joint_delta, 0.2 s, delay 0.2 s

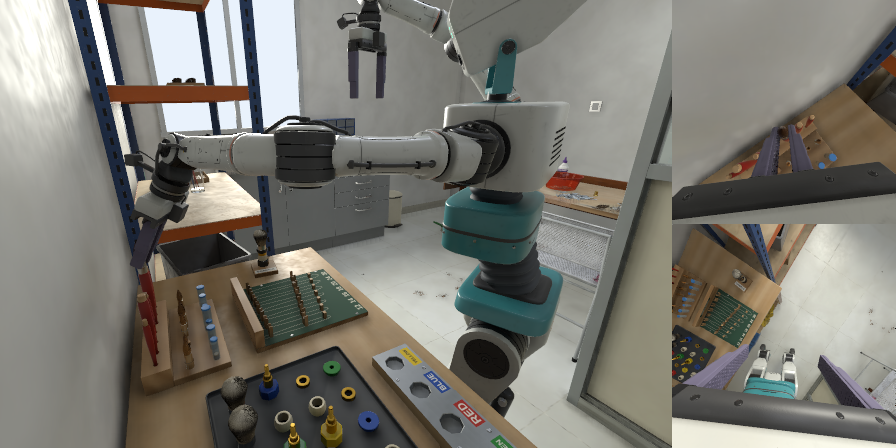R joints 146 -4 -123 44 152 -111 42, 440 -28 1338, 0 0 -100, 0 -100 0, 128. L joints 102 67 -107 67 77 -64 43, 586 623 1009, 39 31 -87, 62 -78 0, 17. Torso joints 398. Base. Camera -148 869 1316, 59 -73 -34, -78 -62 -2

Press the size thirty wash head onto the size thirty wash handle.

R500500500501500500500500 L499500500502496501502515 B500500500
